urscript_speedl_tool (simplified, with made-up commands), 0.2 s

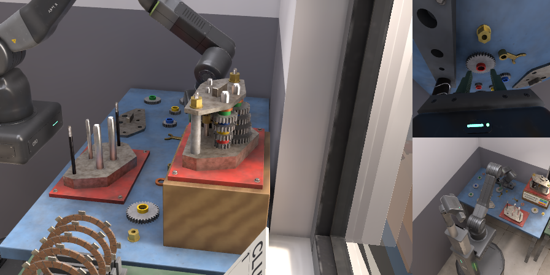R 1 525 1188, -12 86 49, -97 0 -23, 42. Base. Camera 566, 1 44 90, 100 -3 0

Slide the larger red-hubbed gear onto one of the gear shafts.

speedl(in_tool([0.011, 0.004, 0.036, 0.00, 0.00, 0.00]), a=5)
rq_move(157)
set_base([0.000, 0.000, 0.00])
